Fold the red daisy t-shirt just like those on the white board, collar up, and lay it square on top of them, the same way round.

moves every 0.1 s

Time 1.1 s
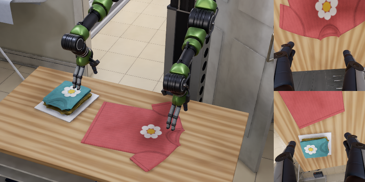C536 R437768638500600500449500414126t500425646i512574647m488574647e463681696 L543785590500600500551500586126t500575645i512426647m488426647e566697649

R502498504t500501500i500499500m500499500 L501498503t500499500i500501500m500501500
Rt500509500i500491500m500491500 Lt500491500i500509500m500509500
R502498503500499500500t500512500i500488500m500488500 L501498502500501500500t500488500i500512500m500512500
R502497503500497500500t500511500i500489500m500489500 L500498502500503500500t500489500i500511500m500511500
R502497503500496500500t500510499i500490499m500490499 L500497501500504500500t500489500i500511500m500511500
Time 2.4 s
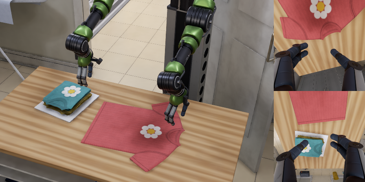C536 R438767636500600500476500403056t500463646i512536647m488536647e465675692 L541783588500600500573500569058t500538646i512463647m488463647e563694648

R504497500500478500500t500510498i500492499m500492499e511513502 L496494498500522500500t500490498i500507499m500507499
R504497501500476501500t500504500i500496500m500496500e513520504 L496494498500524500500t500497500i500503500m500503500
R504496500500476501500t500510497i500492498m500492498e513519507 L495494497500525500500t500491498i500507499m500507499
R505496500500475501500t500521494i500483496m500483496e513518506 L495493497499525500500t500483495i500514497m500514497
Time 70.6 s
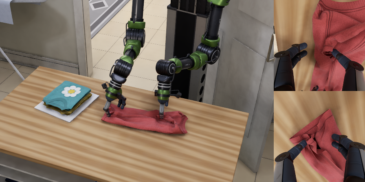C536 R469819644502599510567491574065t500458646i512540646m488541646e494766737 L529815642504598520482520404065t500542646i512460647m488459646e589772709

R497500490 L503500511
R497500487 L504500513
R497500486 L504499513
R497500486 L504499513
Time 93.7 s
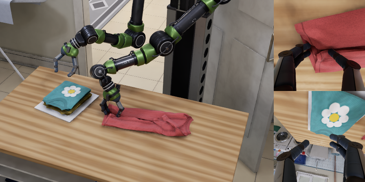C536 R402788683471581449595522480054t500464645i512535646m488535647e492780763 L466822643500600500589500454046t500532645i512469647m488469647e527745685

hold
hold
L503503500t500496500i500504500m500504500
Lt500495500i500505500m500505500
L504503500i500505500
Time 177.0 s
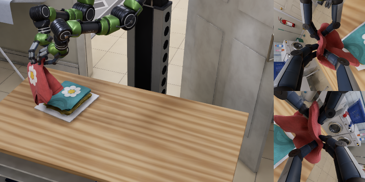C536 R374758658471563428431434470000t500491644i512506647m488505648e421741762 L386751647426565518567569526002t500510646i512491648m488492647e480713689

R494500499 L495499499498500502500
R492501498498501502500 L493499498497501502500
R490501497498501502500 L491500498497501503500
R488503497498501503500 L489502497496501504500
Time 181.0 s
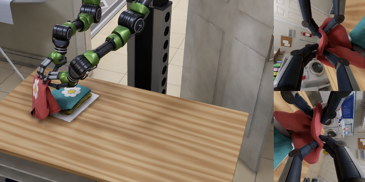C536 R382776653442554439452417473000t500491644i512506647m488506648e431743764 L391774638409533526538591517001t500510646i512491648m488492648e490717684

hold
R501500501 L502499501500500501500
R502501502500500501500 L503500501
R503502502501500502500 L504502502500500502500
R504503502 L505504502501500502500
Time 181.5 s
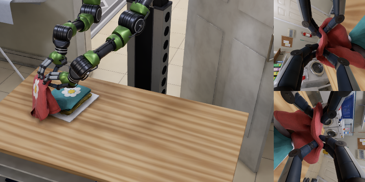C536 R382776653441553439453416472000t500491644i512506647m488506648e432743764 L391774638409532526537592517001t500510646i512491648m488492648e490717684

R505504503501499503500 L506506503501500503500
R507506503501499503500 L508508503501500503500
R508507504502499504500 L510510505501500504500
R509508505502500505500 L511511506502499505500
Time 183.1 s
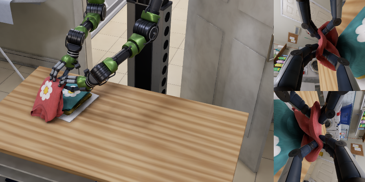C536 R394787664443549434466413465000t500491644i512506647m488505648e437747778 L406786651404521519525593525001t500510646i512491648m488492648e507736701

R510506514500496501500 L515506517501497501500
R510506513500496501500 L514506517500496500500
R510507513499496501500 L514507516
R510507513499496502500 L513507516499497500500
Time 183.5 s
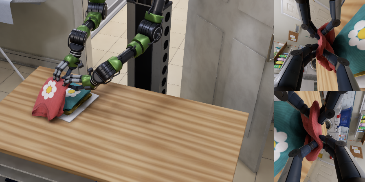C536 R397789668445548431469412464000t500491644i512506647m488505648e439748784 L411789656403521515524593526001t500510646i512491648m488492648e512740708

R510508514499496502500 L513507515498497500500
R510508513499496502500 L513507515498497500500
R510508513498496502500 L513507515498497500500
R510508513498496502500 L513507515498497500500
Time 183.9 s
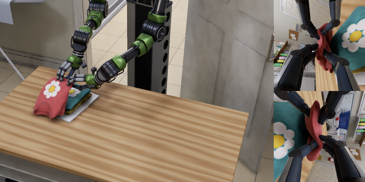C536 R401792672448546428472411464000t500491644i512506647m488505648e440748790 L414791661403521511524594525001t500510646i512491648m488492648e517744715

R510508513498496501500 L513508515498497499500
R510508513498496501500 L513508515
R510508513499496501500 L513508515498498499500
R509508512499497502500 L513508515498497500500
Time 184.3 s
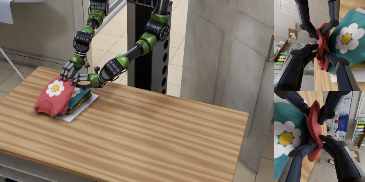C536 R404794676451544425475410464000t500491644i512506647m488505648e441748796 L418794666403523508524594524001t500510646i512491648m488492648e522746721

R509508512499497502500 L512508514498497500500
R508508511498497502500 L511507513498497500500
R508508510498497501500 L510507512
R506506509499497501500 L509506511499498500500
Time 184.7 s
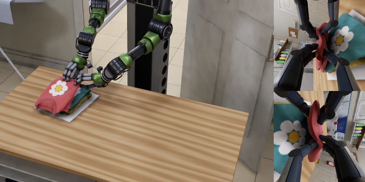C536 R407797679452541422478409465000t500491644i512506647m488505648e441748801 L421797670403523504523594523001t500510646i512490648m488492648e526747727

R505505507499498501500 L507505508499499500500
R504504506499498501500 L506504507499499500500
R503503504 L505502505
R502502503 L503501504
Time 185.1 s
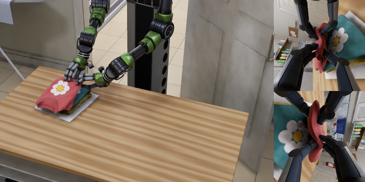C536 R408798681454540421479409465000t500491644i512506647m488505648e442747803 L423798672403523503523595522001t500509646i512490648m488492648e528747729

L502500502
hold
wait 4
R501499502 L502500501
R501500503 L503500502499500499500
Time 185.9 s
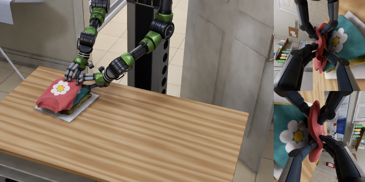C536 R408799681454540421479409465000t500491644i512506647m488505648e442747804 L423799672403523503523595522001t500509646i512490648m488492648e529747730

R503501504500499501500 L504501504
R504502505499499501500 L505502506
R506504508 L507503509499500500500
R506505509498499501500 L508505510498500499500
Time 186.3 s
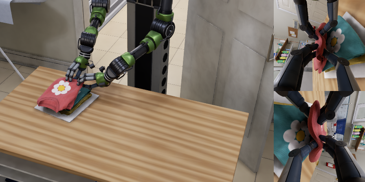C536 R409800683454540420480408466000t500491644i512506647m488505648e442747806 L424800674403524502524595521001t500509646i512490648m488492648e530748731

R507507510498499501500 L509506511
R507508511497499502500 L509507511498499499500
R507509511 L509508512498499499500
R507509510498499502500 L508509511498500499500
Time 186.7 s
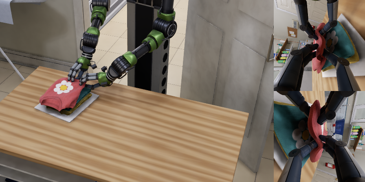C536 R412802686455537419482407468000t500491644i512506647m488505648e442747809 L427802677403525501525595519001t500509646i512490648m488492648e533748734

R506510510498499501500 L508510511498500499500
R506511509498498501500 L508510510498500498500
R505511509 L507511510498500498500
R505511508 L507511509498500498500
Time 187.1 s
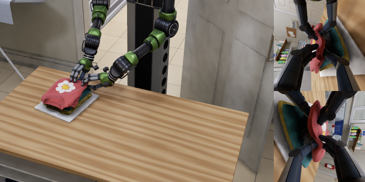C536 R414806689456535417483406469000t500491644i512506647m488505648e442746812 L429805680404527500527595517001t500510646i512490648m488492648e535748737

R504511507 L506510508
R504509506499499501500 L505509506499501499500
R503507504 L504507505
R502505503 L503506504500500499500
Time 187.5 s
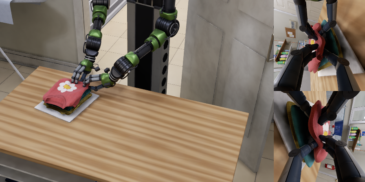C536 R415809691456534417484406470000t500492644i512506647m488505648e441746813 L430808682404528500528595516001t500509646i512490648m488492648e536748738

L502504503500500499500
R500501501
hold
hold
L501499501t500467478
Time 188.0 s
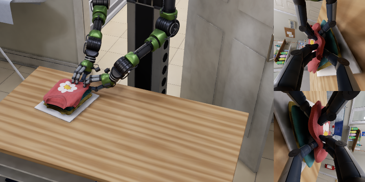C536 R415809691456534417484406470000t500491644i512506647m488505648e441746813 L430809683404529500529594516001t500509646i512490648m488492648e536748738

L500498501t500476485i500520489m500519489
L500496500t500496495i500503496m500502496
L500495500t500510500i500491499m500489499
L500494500t500513500i500489499m500487500
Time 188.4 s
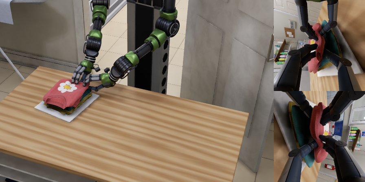C536 R415809691456534417484406470000t500492644i512506647m488505648e441746813 L430808683404529500529594516010t500514645i512486646m488487646e536748738

L500494500t500513501i500488500m500487501
L499494500t500510500i500494500m500494500
L499494500t500507501i500498500m500499500
L499494500t500505501i500501500
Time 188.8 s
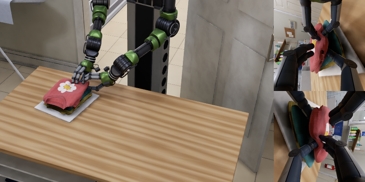C536 R415809691456534417484406470000t500492644i512506647m488505648e441746813 L430806682404529500529594516029t500525645i512478646m488479646e536748738

L499495500
Lt500497500
Lt500496500
Lt500496500
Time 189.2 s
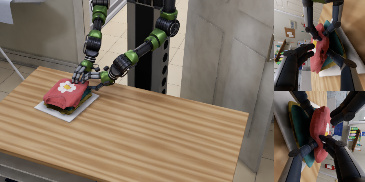C536 R415809691456534417484406470000t500492644i512506647m488505648e441746813 L430805682404529500529594516027t500524646i512479646m488479647e536748738

hold
hold
Lt500499500
hold
hold
L500499500
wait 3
L502500500
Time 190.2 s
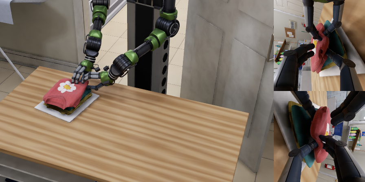C536 R415809691456534417484406470000t500492644i512506647m488505648e441746813 L429805682404529500529594516025t500522646i512479646m488479647e536748738

L504500500
L507500501
L510499501
L514499501
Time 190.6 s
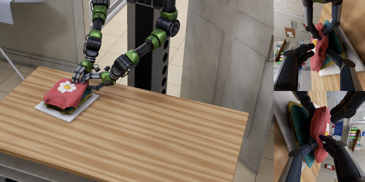C536 R415809691456534417484406470000t500492644i512506647m488505648e441746813 L431805682404529500529594516025t500522646i512479646m488479647e537748739

L518499500
L522499500
L524499500
L526499501
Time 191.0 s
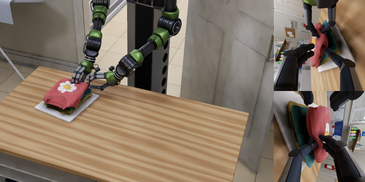C536 R415809691456534417484406470000t500492644i512506647m488505648e441746813 L438805682404529500529594516025t500522646i512479646m488479647e540748742

L526499501
L525497501
L524495500
L524492500
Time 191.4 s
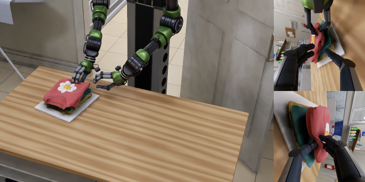C536 R415809691456534417484406470000t500492644i512506647m488505648e441746813 L446804682404529500529594516025t500522646i512479646m488479647e542747747

L524490500
L523487500
L523486501
L520485501
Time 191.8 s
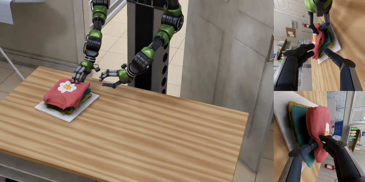C536 R415809691456534417484406470000t500492644i512506647m488505648e441746813 L454801682404529500529594516025t500522646i512479646m488479647e544746752

L518485500
L515487500
L512489500
L509492501
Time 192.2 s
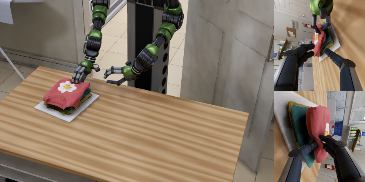C536 R415809691456534417484406470000t500492644i512506647m488505648e441746813 L459796682404529500529594516025t500522646i512479646m488479647e544746755

L506495501
L503497500
hold
hold
hold
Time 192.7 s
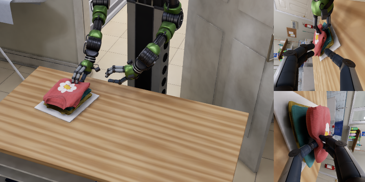C536 R415809691456534417484406470000t500492644i512506647m488505648e441746813 L461795682404529500529594516025t500522646i512479646m488479647e544746756

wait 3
R500499500i500475485m500472483
R500498500t500520488i500484490m500482489
R499496499t500500498i500503497m500502496
R499495499t500485502i500516500m500516499
R499495499t500482502i500518500m500518499
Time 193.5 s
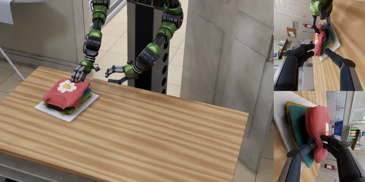C536 R415808690456534417484406470009t500487643i512514646m488513646e441746813 L461795682404529500529594516025t500522646i512479646m488479647e544746756

R500496500t500481503i500517501m500519500
R500498500t500484502i500507501m500508501
R500498500t500486501
R499498500t500489501i500499500m500499500
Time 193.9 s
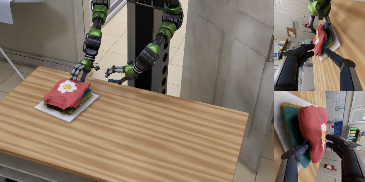C536 R415807690456534417484406470035t500473645i512525647m488525647e442746813 L461795682404529500529594516025t500522646i512479646m488479647e544746756

R499498500
R499498500m500499500
R499497500t500496501
Rt500498501
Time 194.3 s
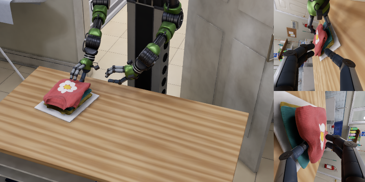C536 R414806690456534417484406470039t500468646i512524647m488524647e442746813 L461795682404529500529594516025t500522646i512479646m488479647e544746756

R500499500t500501501
Rt500503500
Rt500504500
Rt500504500
Rt500503500
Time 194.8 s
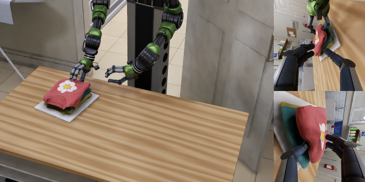C536 R414806690456534417484406470035t500472646i512524647m488524647e442746813 L461795682404529500529594516025t500522646i512479646m488479647e544746756

Rt500503500
hold
R501500502t500502499
R502500504t500501499
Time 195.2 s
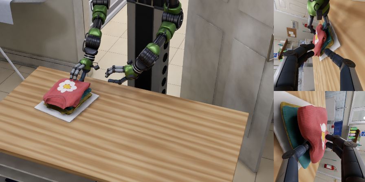C536 R414806690456534417484406470031t500476646i512524647m488524647e442746813 L461795682404529500529594516025t500522646i512479646m488479647e544746756

R503501507
R505501509t500499500
R507501512
R508500514
